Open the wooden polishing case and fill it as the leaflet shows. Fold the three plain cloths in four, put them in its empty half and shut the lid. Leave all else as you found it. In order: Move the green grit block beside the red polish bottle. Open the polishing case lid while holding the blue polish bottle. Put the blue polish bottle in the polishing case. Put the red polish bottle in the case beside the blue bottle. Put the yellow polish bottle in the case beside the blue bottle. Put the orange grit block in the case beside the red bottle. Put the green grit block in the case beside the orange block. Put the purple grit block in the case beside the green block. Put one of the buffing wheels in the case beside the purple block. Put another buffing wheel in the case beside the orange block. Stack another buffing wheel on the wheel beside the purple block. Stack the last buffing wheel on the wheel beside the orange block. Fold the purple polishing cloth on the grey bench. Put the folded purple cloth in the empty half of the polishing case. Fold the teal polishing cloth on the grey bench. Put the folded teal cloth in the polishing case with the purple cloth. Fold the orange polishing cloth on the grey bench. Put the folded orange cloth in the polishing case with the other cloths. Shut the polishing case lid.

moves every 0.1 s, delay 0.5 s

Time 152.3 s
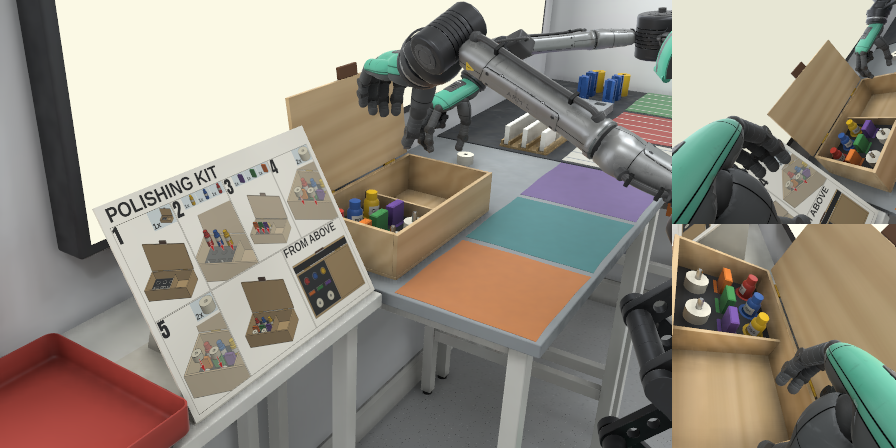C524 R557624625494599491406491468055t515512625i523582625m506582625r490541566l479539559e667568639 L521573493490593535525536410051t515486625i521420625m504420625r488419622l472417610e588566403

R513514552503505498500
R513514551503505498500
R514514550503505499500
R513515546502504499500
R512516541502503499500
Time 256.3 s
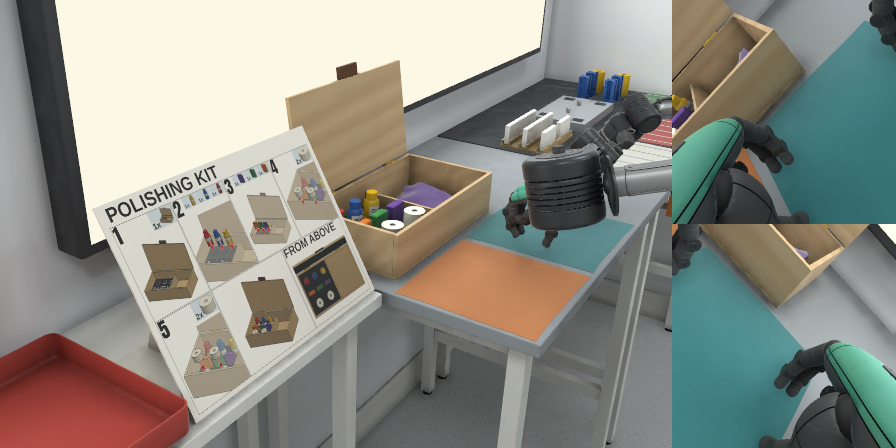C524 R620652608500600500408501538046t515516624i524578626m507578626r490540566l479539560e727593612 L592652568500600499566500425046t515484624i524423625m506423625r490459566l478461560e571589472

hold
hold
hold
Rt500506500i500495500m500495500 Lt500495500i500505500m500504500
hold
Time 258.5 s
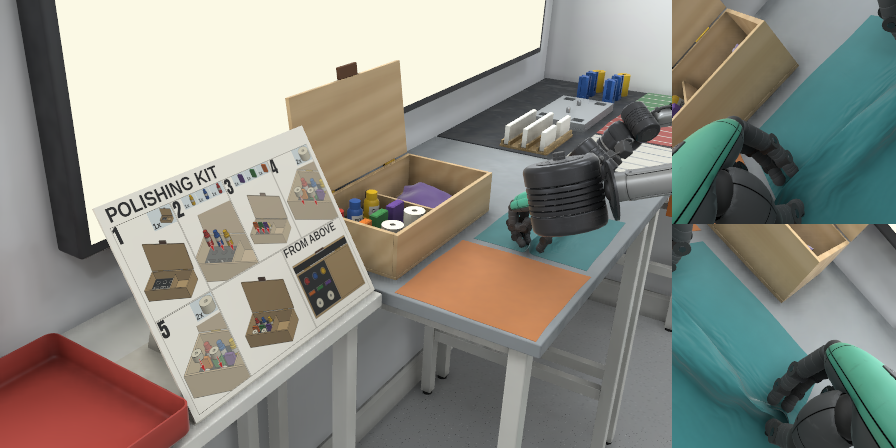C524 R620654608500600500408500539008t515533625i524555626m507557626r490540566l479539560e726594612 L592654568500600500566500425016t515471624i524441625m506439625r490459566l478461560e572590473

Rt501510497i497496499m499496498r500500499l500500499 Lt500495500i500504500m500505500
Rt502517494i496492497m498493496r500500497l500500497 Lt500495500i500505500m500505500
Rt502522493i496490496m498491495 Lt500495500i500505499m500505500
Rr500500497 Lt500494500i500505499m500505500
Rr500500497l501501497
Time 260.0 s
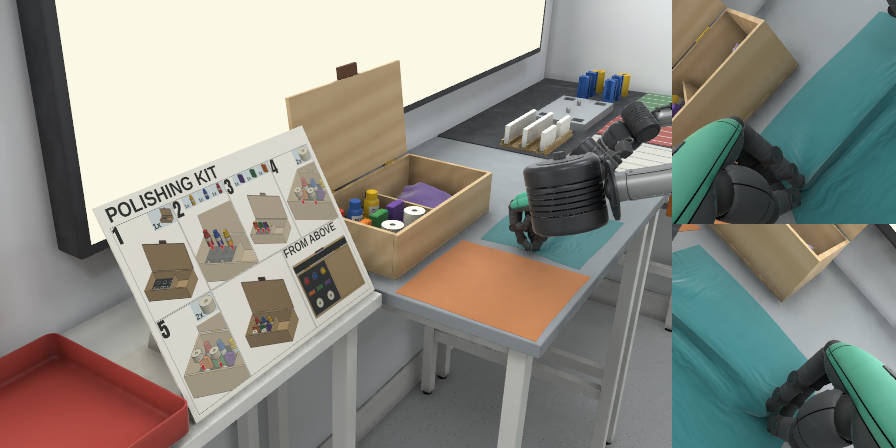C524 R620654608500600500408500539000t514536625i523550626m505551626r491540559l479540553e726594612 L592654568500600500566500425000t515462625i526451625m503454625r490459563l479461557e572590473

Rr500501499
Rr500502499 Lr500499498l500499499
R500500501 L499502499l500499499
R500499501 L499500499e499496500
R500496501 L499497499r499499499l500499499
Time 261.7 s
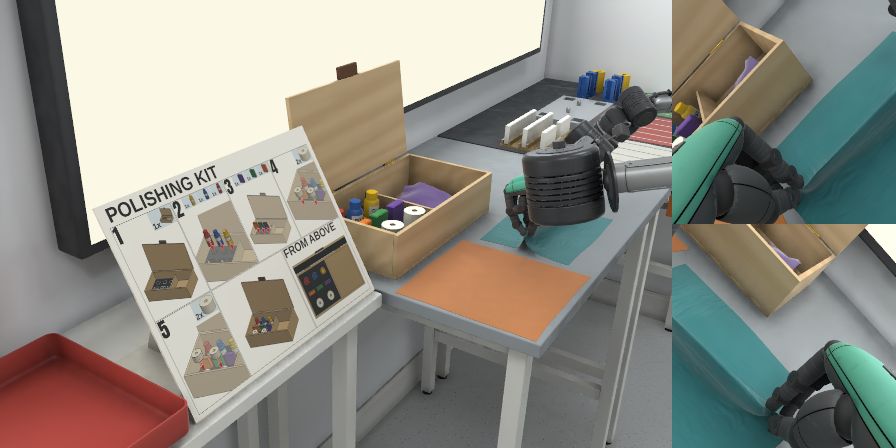C524 R616644611498600501408497538000t514536625i523550626m505551626r490543556l478542551e724593613 L587644571499600502566502425000t515461625i524452625m503454624r489457556l478458551e571585472

R491482507501500502500 L491482506
R491482506 L490482506502500501500
R491483506501500502500 L490483507501500501500
R492485506 L492485506501500501500
R494489504 L495489504501500501500
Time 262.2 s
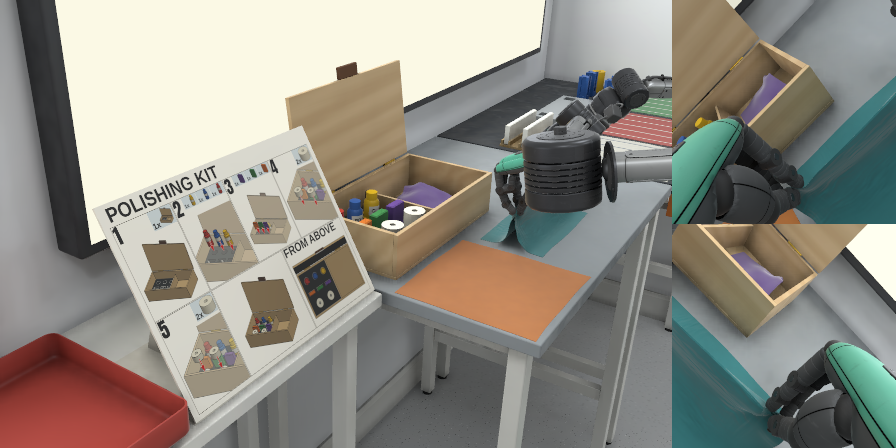C524 R611636614495600503408495538000t514536625i523550626m505551626r490543556l478542551e720593614 L583636574497600504567505426000t515461625i524452625m503455624r489457556l478458551e570581474

R497494502500499501500 L497494501
hold
hold
hold
hold
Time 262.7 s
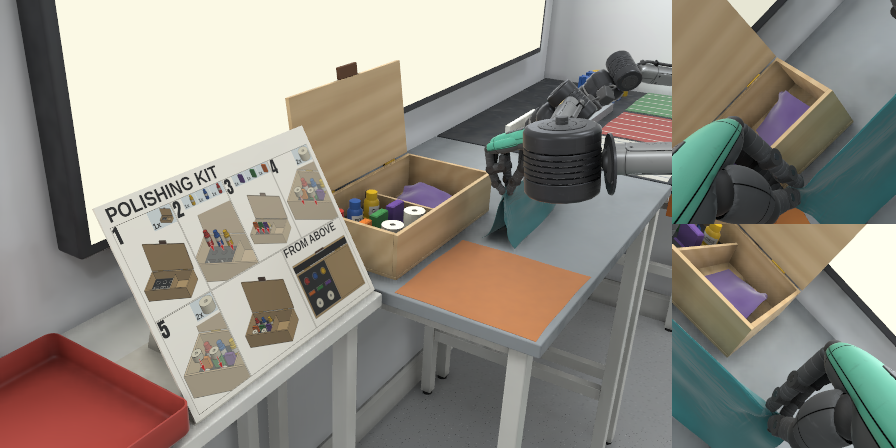C524 R606628617493600503408492538000t514536625i523550626m505551626r490543556l478542551e717593615 L578628578495600506566508425000t515461625i524452625m503455624r489457556l478458551e570578474

hold
R501500501
hold
hold
R500500500 L500500500
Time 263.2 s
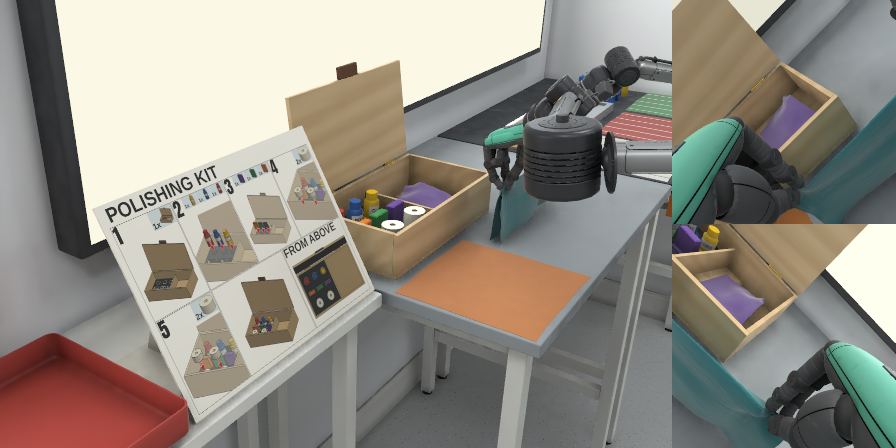C524 R606627618492600503408491537000t514536625i523550626m505551626r490543556l478542551e717592615 L578627578494600507566509426000t515461625i524452625m503455624r489457556l478458551e570578474

hold
hold
hold
hold
R503500498501501502500 L504500497501500501500
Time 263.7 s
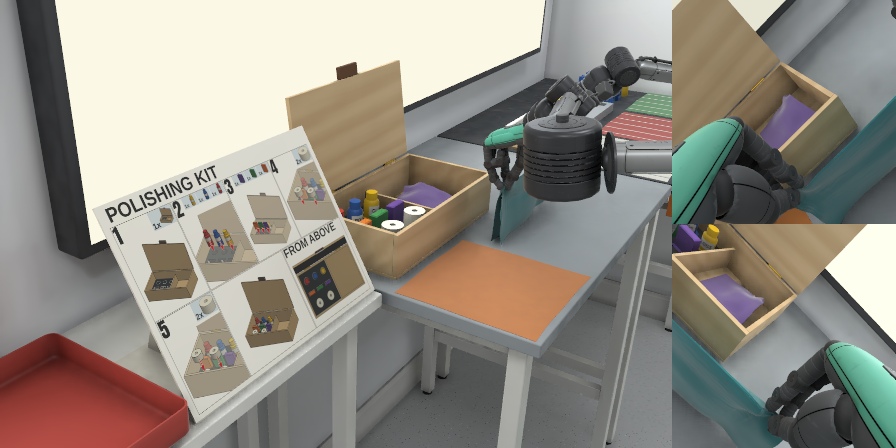C524 R606627618492600503408491537000t514536625i523550626m505551626r490543556l478542551e717592615 L578627578494600507566509426000t515461625i524452625m503455624r489457556l478458551e570578474

R507502495502500503500 L507501495503500503500
R513503492503500506500 L512503491505500504500e499501493
R516504490503500507500 L515505489506500505500
R517505489503500508500 L517506488506500506500
R516508489503500508500 L516508488506500506500
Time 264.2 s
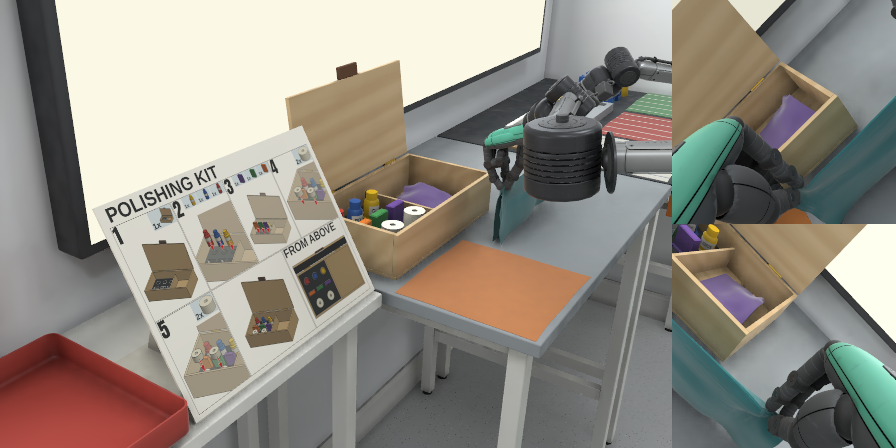C524 R606627618492600504408491537000t514536625i523550626m505551626r490543556l478542551e718592615 L578627578494600507566509426000t515461625i524452625m503455624r489457556l478458551e570578474

R516510489503500508500 L515509489506500506500
R515511489503500508500 L515511489506500506500
R515511490503500508500 L515511489506500506500
R515511490503500508500 L515511489506500506500
R515512490503500507500 L514512490506500506500e501509498
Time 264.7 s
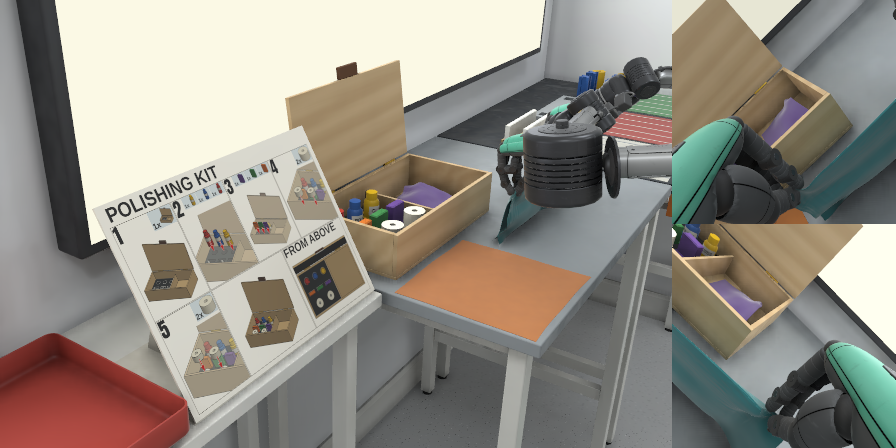C524 R612629614481598509410479537000t514536625i523550626m505551626r490543556l478542551e730587613 L584629573486598516565521427000t515461625i524452625m503455624r489457556l478458551e569580470

R514513491503499507500 L513513490506500505500
R513514492503499507500 L513514491506500505500
R512514492503500508500 L512515491506500505500
R512515492503500508500 L512516492506500506500
R512515492503500508500 L512515492506500506500
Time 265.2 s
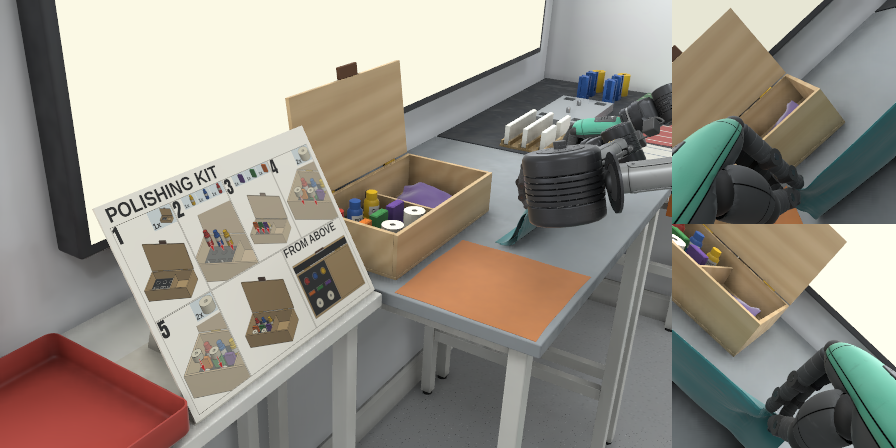C524 R619634609467594514414465536000t514536625i523550626m505551626r490543556l478542551e739579610 L591634568476594526562535430000t515461625i524452625m503455624r489457556l478458551e570586467

R511515493503500507500 L512514492505500505500
R510513493503500506500 L510514492504500504500e504510502
R509512494502500504500 L508513493503500503500
R508512494502500503500 L508513494503500503500
R507512495501500503500 L508513495503500502500
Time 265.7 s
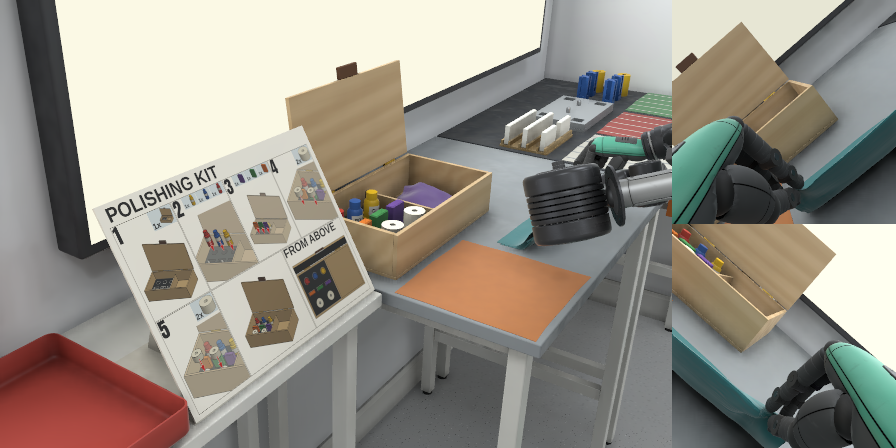C524 R625641604456588518419452533000t514536625i523550626m505551626r490543556l478542551e742576609 L597641564468588536558548435000t515461625i524452625m503455624r489457556l478458551e572593467

R507512495501500503500 L508512495502500502500
R507509496501500503500 L506509496502500502500
R505507496 L505507496
hold
L501501499
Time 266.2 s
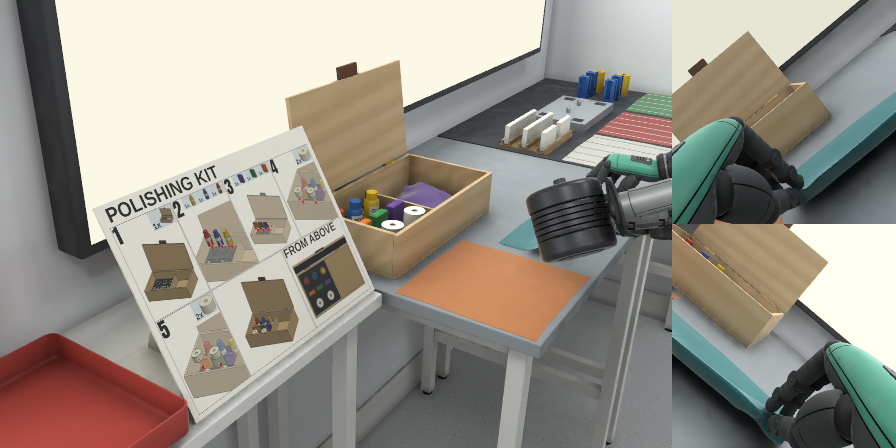C524 R630648601448583522423444531000t513537625i523550626m505551626r490543556l478542551e742578608 L602648561462583542555556439000t515461625i524452625m503455624r489457556l478458551e574599468

hold
hold
Rt503519493i498491496m501492495r500499501l500500501 Lt502481493i497508497m502505497r500500501l500501501
Rt502512496i499496498m501497497r500498503 L500499500t501488496i498503498m503501498r501502503l501502503
R501498500500500499500t502502499i500505500m501505499r500499505l501498505 Lt501500499i500491502m503490501r500501505l501502506
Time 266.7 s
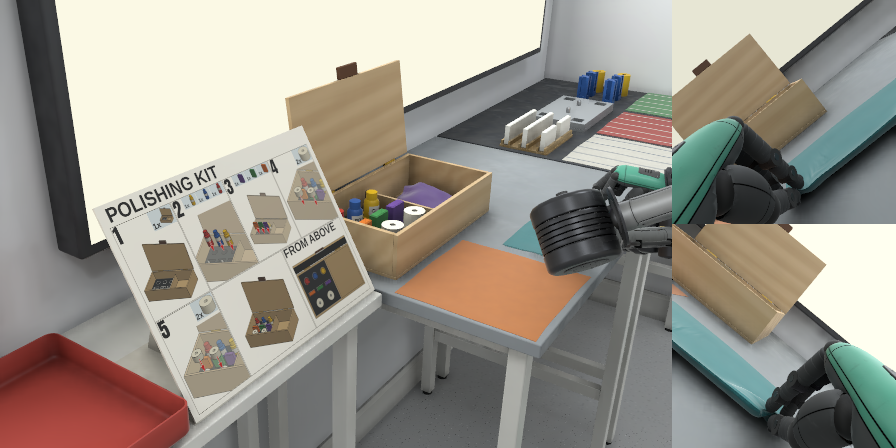C524 R632651600446581522425442531000t513537625i523550626m505551626r490543556l478542551e742580608 L604651559461581544554559440000t515461625i524452625m503455624r489457556l478458551e575601468

Ri502510502m500504500r500498506l501498508 L500498500499500499500t500498500i500493502m502494501r500502505l501502507
R500498500499500499500t500493500i501513501m500509500r500499504l501498507 L500498500t500504500i500490500m501488501r500501504
R500498499499500498500t500496500i501506500m500504500r500500502 L500497500499500499500t500501500m501496500r500500502l501501503
R500497499t500493500i500507500m500507500r500500502 L501497499498500498500t500506500i500490500m500493500r500500502
R501496499499500498500t500498500i500502500m500502500r500500502l500500501 L501496499498500498500t500501500i500499500m500501500r500500502
R502496499499500497500t500493500i500507500m500507500r500500502 L502495498498500498500t500506500i500496500m500495500r500500502l500500501e498494501
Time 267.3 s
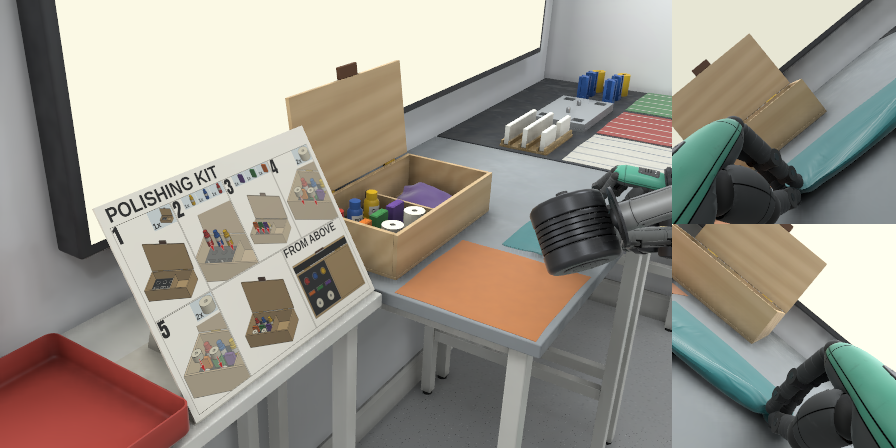C524 R632651600447582522424442531000t515539624i524554625m507555625r490541561l479540557e743579608 L604651559462582543555558439000t515461625i524448626m506447625r490459561l478461557e575601468

R503495498499500496500t500497500i500502500m500502500r500500502 L503495498497500498500t500502500i500501499m500499500r500500502
R503494497499500496500t500492500i500507500m500507500 L503494498497500497500t500507500i500494500m500492500
R503493498498500495500t500497500i500502500m500502500r500499501 L503494498496500496500t500501500i500499500m500499500
R499490500497500492500t500493500i500507500m500507500 L500490500494500494500t500506500i500494500m500494500
R496487503495500489500t500498500i500502500m500502500 L496486503491500492500t500501500i500499500m500499500
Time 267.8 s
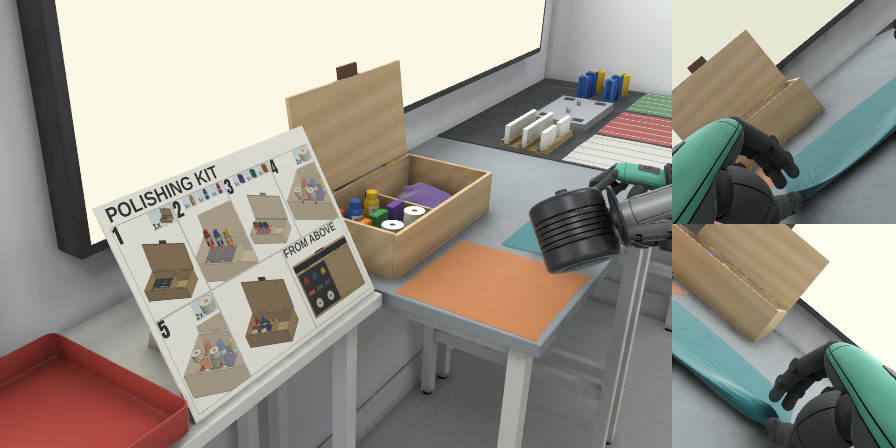C524 R633650599450584521422445532015t515532624i524562625m507562625r490541564l479539560e743577608 L604650559464584541556555438009t515465625i524440626m506442625r490459564l479461559e575600468

R494483504494500486500t500493500i500507500m500507500 L494483505489500490500t500507500i500493500m500493500
R494482504494500485500t500498500i500502500m500502500 L494483505488500489500t500501500i500499500m500499500
R494485503495500487500t500493500i500507500m500507500 L494485504490500491500t500506500i500494500m500494500
R496489501496500491500 L496488503492500493500t500510500i500491500m500491500e496487503
R498494500497500495500 L498493502
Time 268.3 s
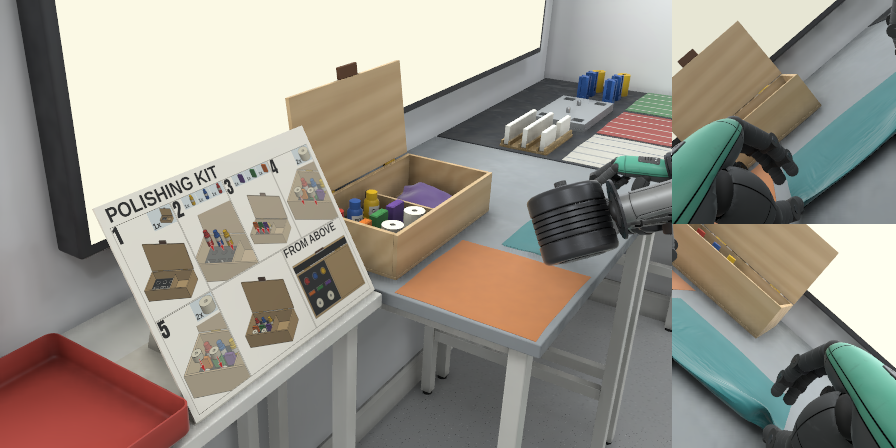C524 R633646599460590517417456534030t515524624i524569625m507570625r490540566l479539560e743571609 L605646558471590533560544433022t515472625i524435626m506435625r490459566l479461560e573596467

Lm500494500
R500500500
hold
hold
R498501499500497499500 L495500495500500499500
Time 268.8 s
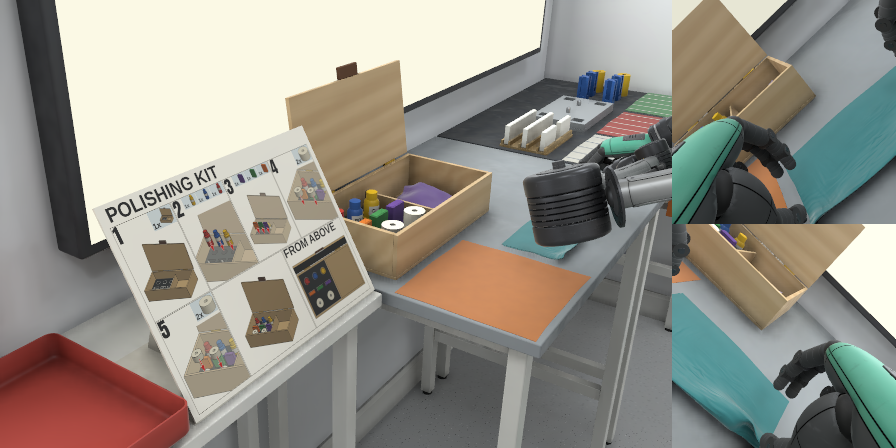C524 R631640600477597510410475536044t515517624i524577625m507577625r490540566l479539560e742570609 L603640560484597518565524428041t515481625i524425626m506425625r490459566l479461560e571590468

R496501498500493498500 L490500490499500499500
R492501497501487497500 L482499484498500498500
R490501496501484496500 L478498480498500498500
R489501496500482496500 L475498477497500498500e496488465
R489501496500482496500 L475499476497500498500e498487465
R488500496500481496500 L475499477497500498500e499487465
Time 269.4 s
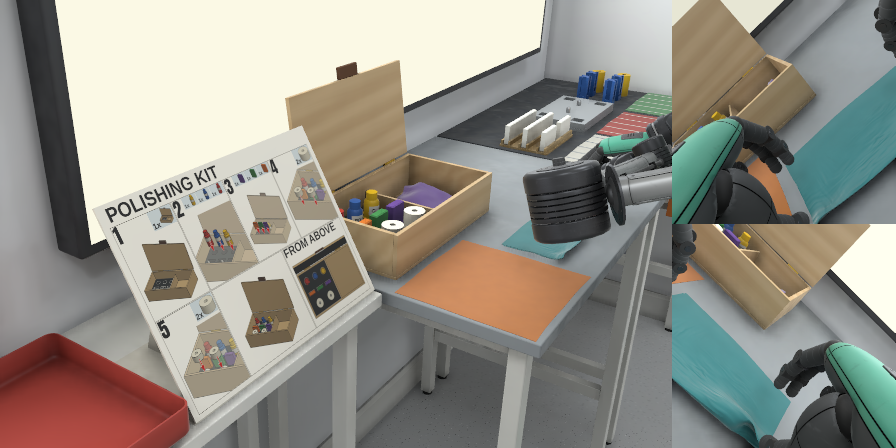C524 R631640600478597508408477533045t515517624i524577625m507577625r490540566l479539560e742571609 L601640558484597518565523428046t515484625i524423626m506423625r490459566l479461560e570589465

R488501495501481496500 L475499477498500497500e502489465
R488501495501481496500 L475499477498500497500
R488502496500481496500e483519504 L475498477497500498500
R489502495500481495500 L475498477497500498500
R489501495500481496500 L475498477497500498500
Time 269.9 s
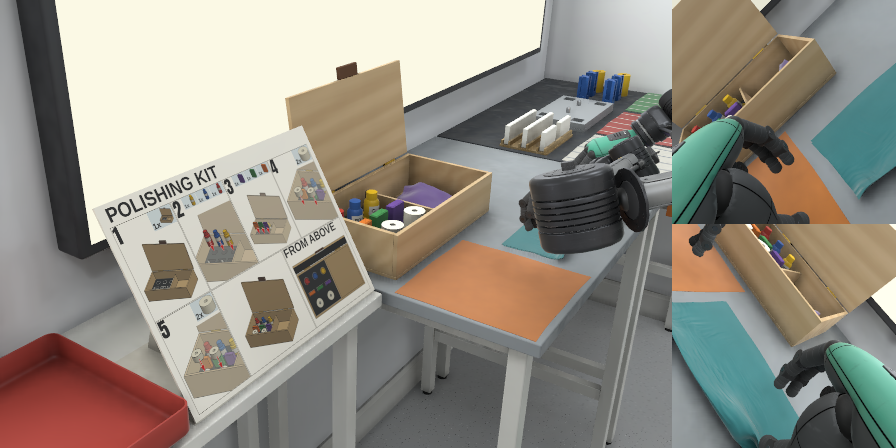C524 R625641597484599502401484501045t515517624i524577625m507577625r490540566l479539560e739579610 L589639546488598513565517426046t515484625i524423626m506423625r490459566l479461560e569584448

R489501494500482496500 L474499477498500497500
R488501495501482496500 L475499477497500497500
R488503495501481496500 L475499477497500498500
R489506495501481497500 L475498477497500498500
R490509494501481497500 L475499477498499498500
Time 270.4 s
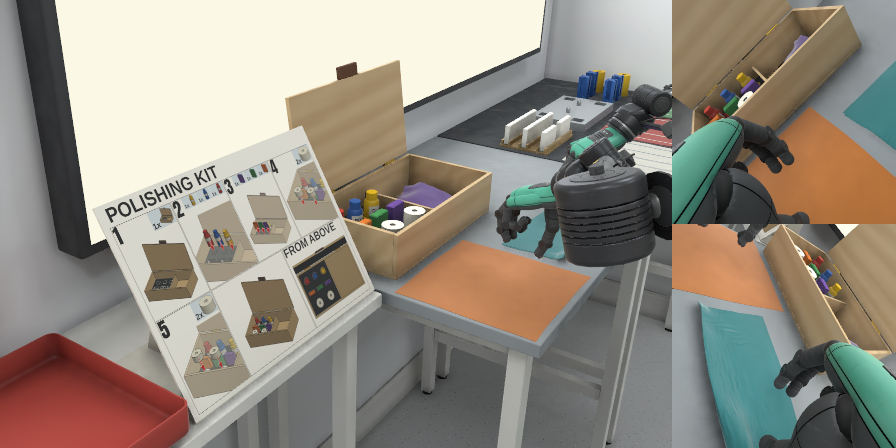C524 R620642595490600499404490472045t515517624i524577625m507577625r490540566l479539560e730589612 L577639536492599509566512426046t515484625i524423626m506423625r490459566l479461560e572579432

R490511492502481498500 L475499477498499498500
R490512492502481498500 L475499477497500498500
R490513492502482498500 L476498477497500497500
R491513493502483498500 L480498481498500498500
R492512494501485498500 L485499486499500499500
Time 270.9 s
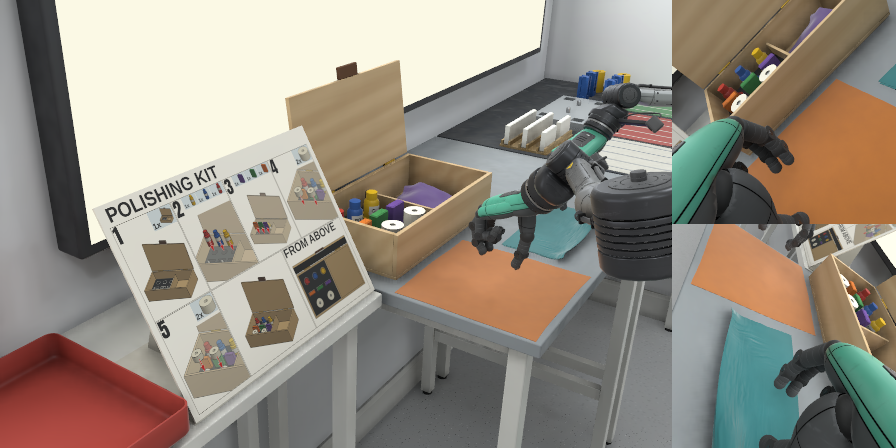C524 R614645592497600498420497440045t515517624i524577625m507577625r490540566l479539560e718599612 L564638523497600504567505426046t515484625i524423626m506423625r490459566l479461560e577576419

R495509496501490499500 L492500493
R497506498
R500505500
R500505501500500500500 L501499500
R501505500
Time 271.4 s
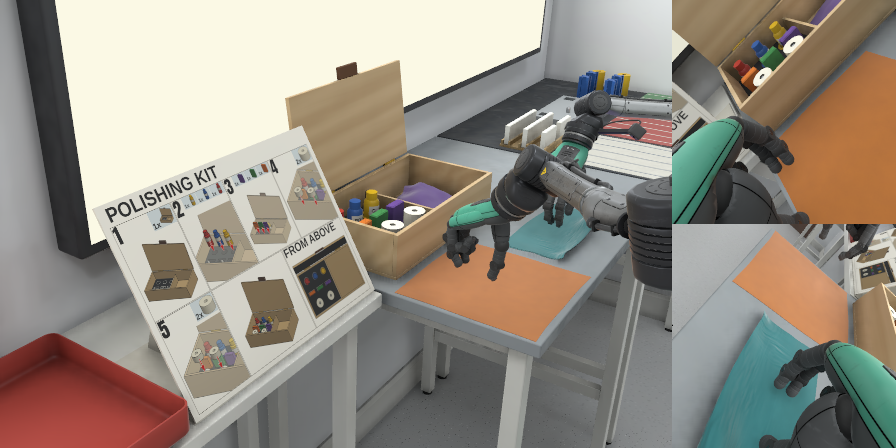C524 R609651589500600500441500420045t515517624i524577625m507577625r490540566l479539560e705605611 L554638514500600501567501425046t515484625i524423626m506423625r490459566l479461560e582574412

R500504500
R500503500
R500503500
L500500500
hold
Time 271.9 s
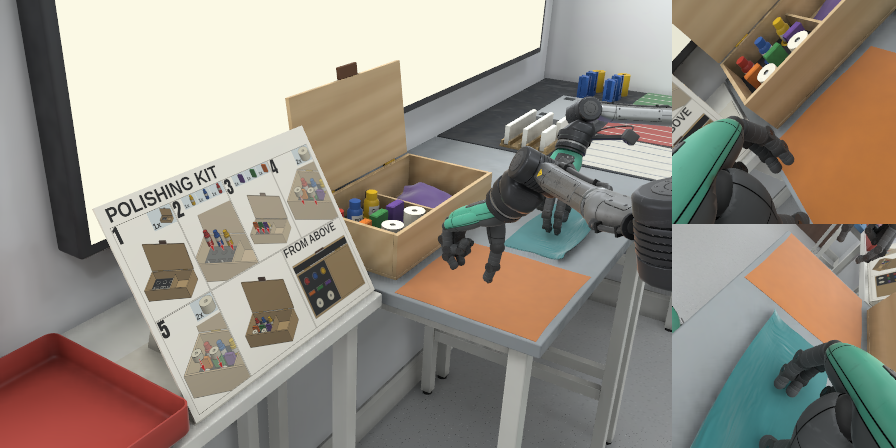C524 R609654588501600501442501418045t515517624i524577625m507577625r490540566l479539560e703606610 L554638514500600501567501425046t515484625i524423626m506423625r490459566l479461560e582574412

Ri500501500m499501500
hold
Ri499502500
Rt500504500i500496500m500496500
Rt500505500
hold
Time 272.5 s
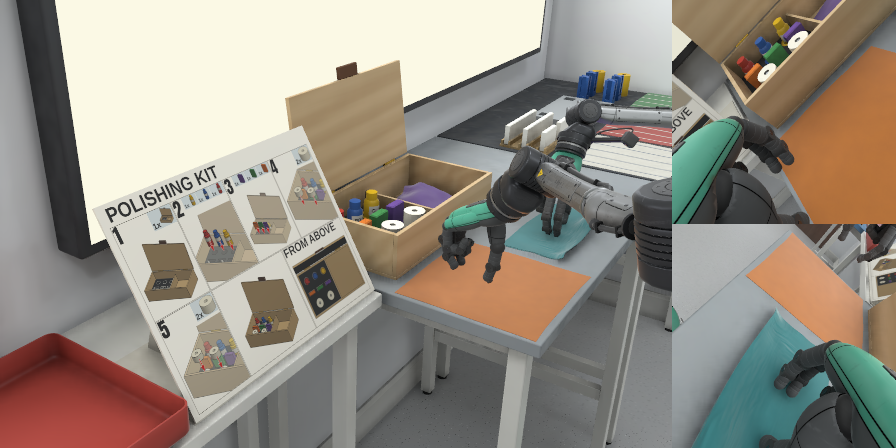C524 R609654588500600500442500418045t515517624i524577625m506577625r490540566l479539560e703606610 L554638514500600501567501425046t515484625i524423626m506423625r490459566l479461560e582574412

Rt500504500i500496500m500496500
Rt500503500i500496500m500496500
Rt500503500i500496500m500496500
Rt500503500i500496500m500496500
Rt500504500i500496500m500496500
Ri500496500m500496500
Rt500504500i500496500m500496500
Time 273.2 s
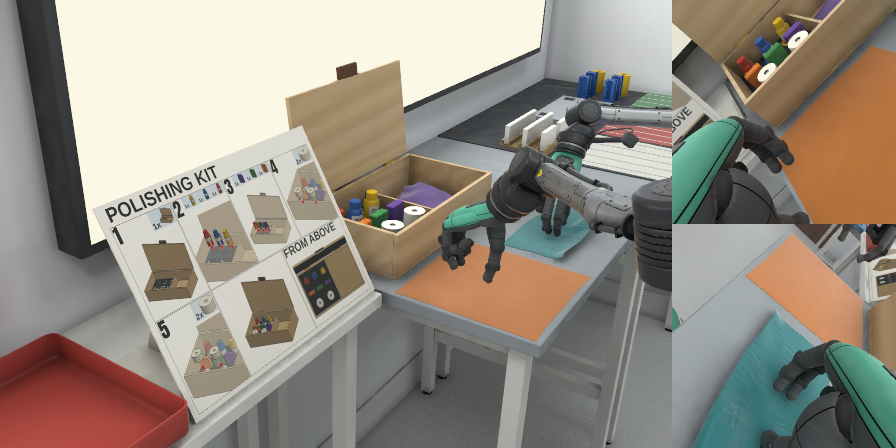C524 R609654588500600500442500418035t515522624i524572625m506572625r490540566l479539560e703606610 L554638514500600501567501425046t515484625i524423626m506423625r490459566l479461560e582574412

Rt500504500i500496500m500496500
Rt500504500i500496500m500496500
Rt500505500i500495500m500496500
Rt500505500i500495500m500496500
Ri499495500m500496500
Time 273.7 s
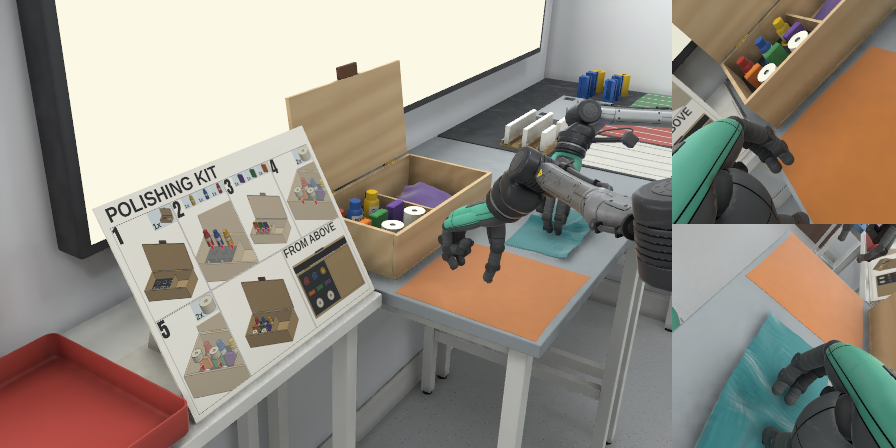C524 R609654588500600500442500418027t515525624i524568625m506566625r490540566l479539560e703606610 L554638514500600501567501425046t515484625i524423626m506423625r490459566l479461560e582574412

Rt500505500i499494500m500496500
Rt500505500i500494500m500496500
Rt500505500i500494500m500496500
Rt500505500i500494500m500496501
Rt500505500i500494500m500496500
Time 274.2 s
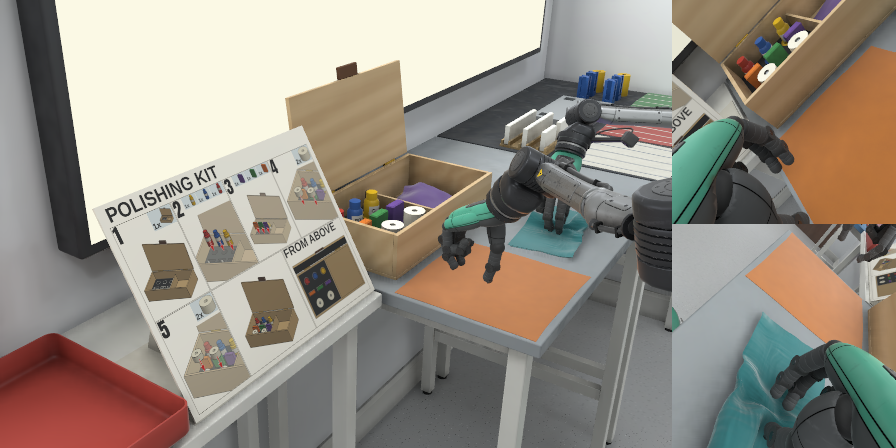C524 R609654588500600501442501418016t515530624i524563626m506560625r490540566l479539560e703606610 L554638514500600501567501425046t515484625i524423626m506423625r490459566l479461560e582574412

Rt500506500i500494500m500495500
Ri500493499m500493499
Rt500502499i499492498
Rt500511497i498494498m500495497
Rt501518494i497492497m499493496r500500498l500500497
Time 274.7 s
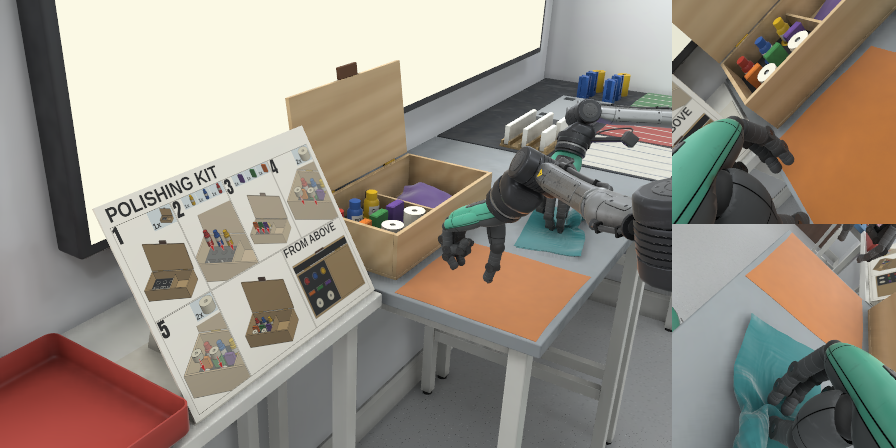C524 R609654588500600501442501418006t515535625i524556626m506555626r490540566l479539560e703606610 L554638514500600501567501425046t515484625i524423626m506423625r490459566l479461560e582574412

Rt502525492i496490496m499491495r500500497l501500497
Ri497489496
Rt502523492r500500497l501501497
Rr500500497
hold
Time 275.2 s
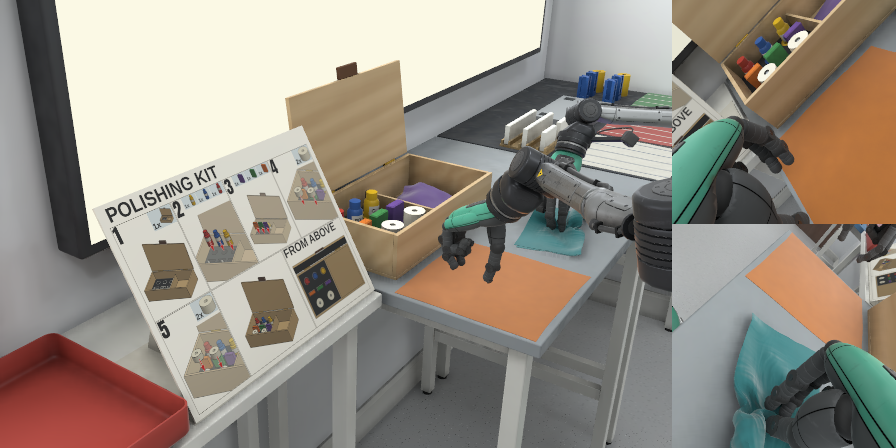C524 R609654588500600501442501418001t515535625i524552626m506552626r490540566l479539560e703606610 L554638514500600501567501425046t515484625i524423626m506423625r490459566l479461560e582574412

Rr500500497l500500498
Rl500500498
Rr500501497l500500498
Rl500501498
R500503500
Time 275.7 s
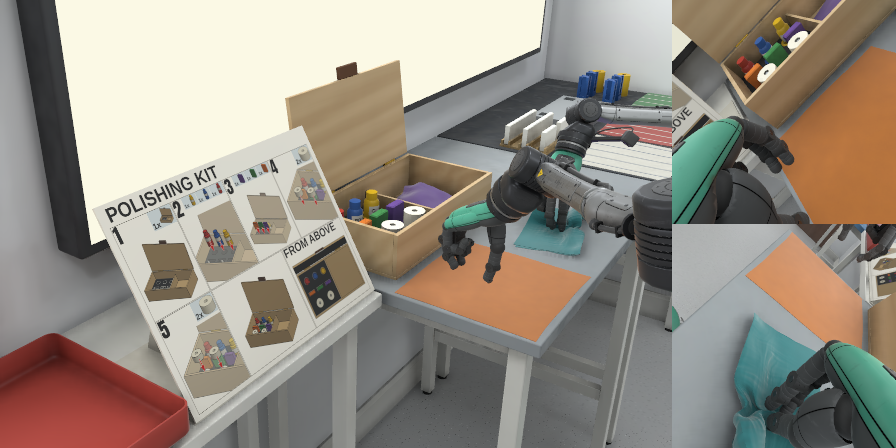C524 R609654588500600501442501418000t515537626i525551626m506552626r490540561l479540555e703606610 L554638514500600501567501425046t515484625i524423626m506423625r490459566l479461560e582574412

R500501500r499501499
R500498499l500501499
R501494499r500501499
R500489500r500501499
R500485500
R500482500t502522492r500502499
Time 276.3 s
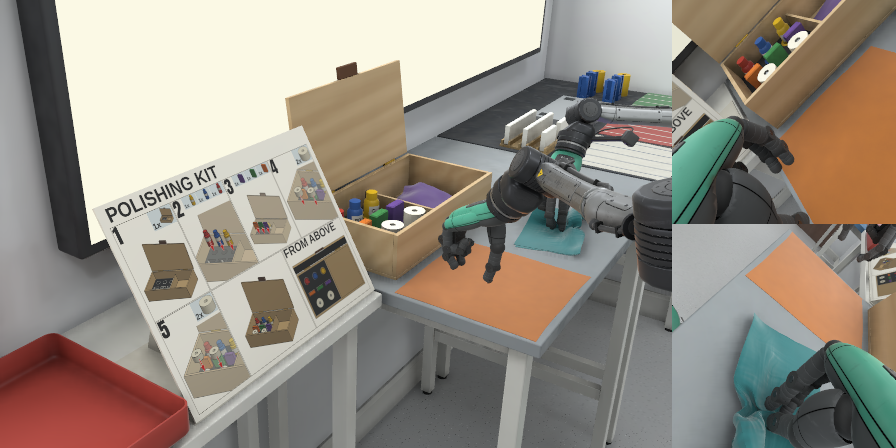C524 R609654588500600501442501418000t515537626i525551626m506552626r490541557l479541552e703606610 L554638514500600501567501425046t515484625i524423626m506423625r490459566l479461560e582574412

R501480500
R500478500
R500478500
R500478500i497490496
R500478499
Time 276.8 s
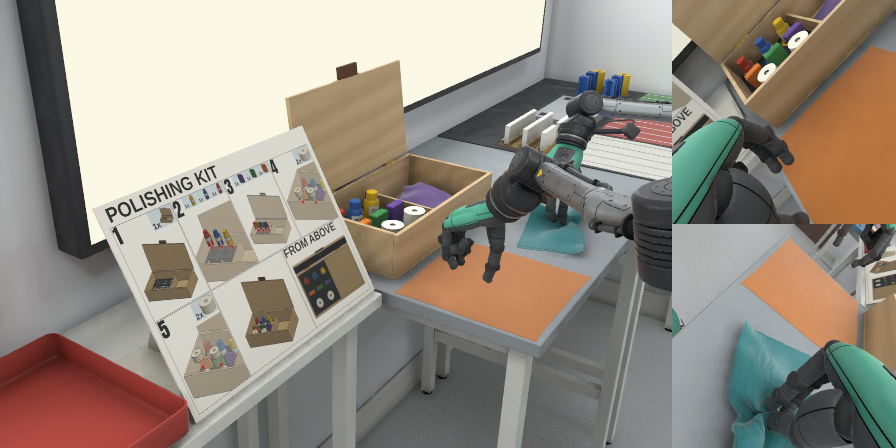C524 R609648588500600501442501418000t515538625i524551626m506551626r490542556l478542551e703604611 L554638514500600501567501425046t515484625i524423626m506423625r490459566l479461560e582574412

R500478499
R500478500m499490495
R499478500499502500500
R498477501499504501500m500490495
R496476502497509502500e504491504
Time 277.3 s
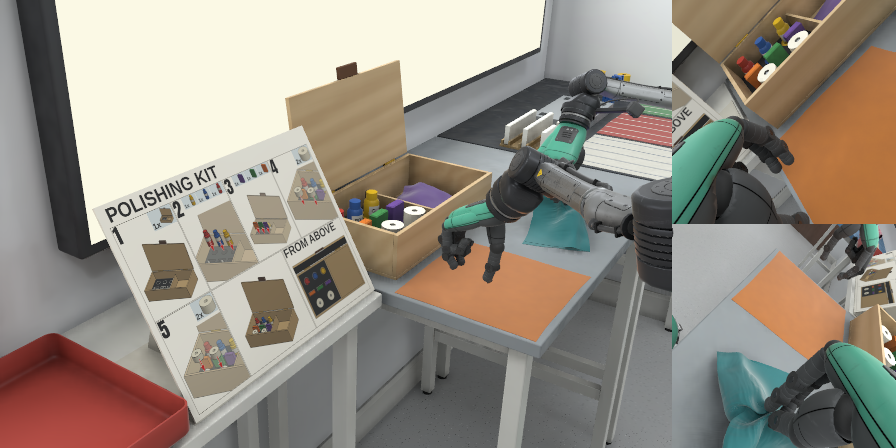C524 R609637588500600501442501418000t514540625i525550626m506551626r490543556l478542551e702601612 L554638514500600501567501425046t515484625i524423626m506423625r490459566l479461560e582574412

R495476504496513503500
R495479504496513503500t502520492
R496484502497510503500
R497491501499506502500
hold
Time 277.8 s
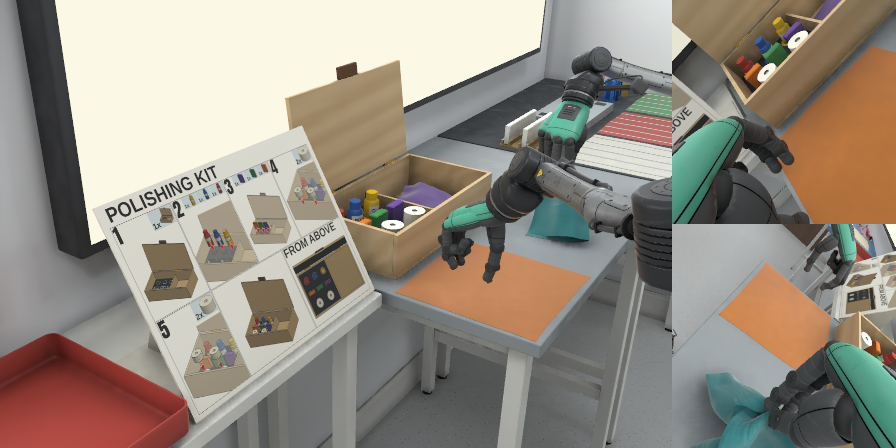C524 R608626588499600499438499422000t515540625i525550626m506551626r490543556l478542551e702598614 L554638514500600501567501425046t515484625i524423626m506423625r490459566l479461560e582574412

hold
hold
hold
hold
hold
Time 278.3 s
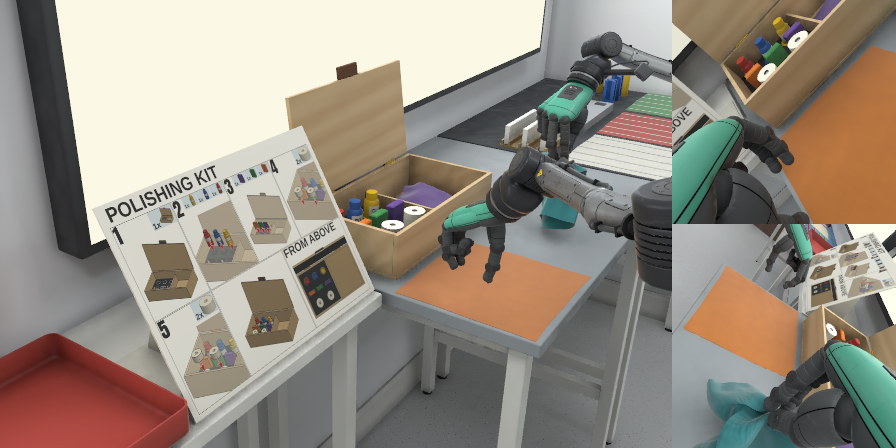C524 R606619590495600496427493432000t515540625i525550626m507551626r490543556l478542551e704596614 L554638514500600501567501425046t515484625i524423626m506423625r490459566l479461560e582574412

hold
hold
hold
hold
R500493498501497499500
R500486496502493499500
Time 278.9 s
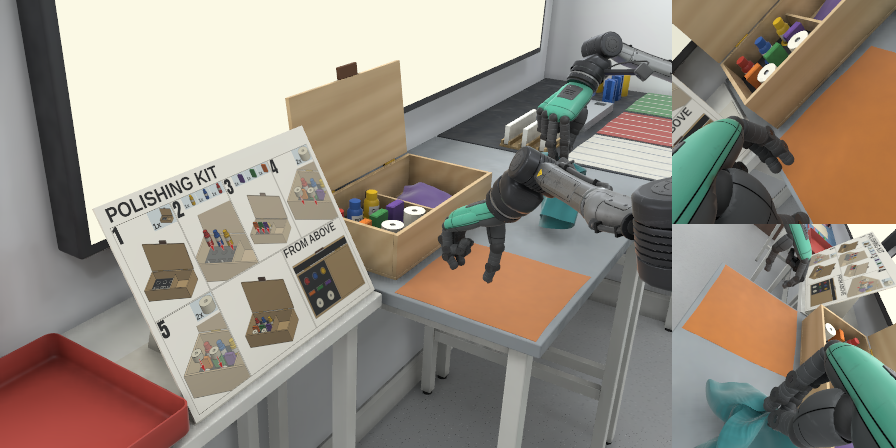C524 R606619590495600496427493432000t515540625i525550626m507551626r490543556l478542551e704596614 L554638514500600501567501425046t515484625i524423626m506423625r490459566l479461560e582574412

R499477492503489499500
R498471490504486498500
R497467489504484497500
R498467489504483497500
R498468489505483497500
R499467490505483497500
